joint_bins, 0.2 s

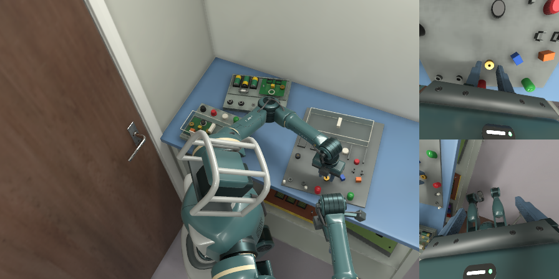R joints 117 38 -87 119 -62 96 -97, 334 -113 1103, 0 0 -100, 0 -100 0, 110. L joints 64 43 -69 107 -107 98 -72, 436 179 886, 0 0 -100, 75 -66 0, 33. Torso joints 379. Base. Camera 93 -585 2477, -4 55 -84, 98 -15 -15

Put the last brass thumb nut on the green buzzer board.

128 128 128 128 128 128 128 255 126 128 126 127 125 125 127 77 128 128 128 128
